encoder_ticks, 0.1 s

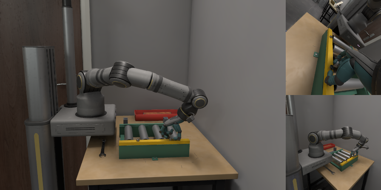R joints 60 74 61 70 136 -102 30, 413 -192 75, 1 0 -100, -86 51 -1, 15, tips 14 19 90, 15 58 92, 5 37 59. Torso joints 578. Base. Camera 203 -1097 465, 10 97 -21, 100 -10 1
2735,2888,2739,2842,3590,893,2385,15,14,19,90,15,58,92,5,37,59,578,0,0,2048

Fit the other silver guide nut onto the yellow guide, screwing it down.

2688,2846,2727,2939,3419,870,2099,15,14,20,91,14,58,92,5,37,62,578,0,0,2048
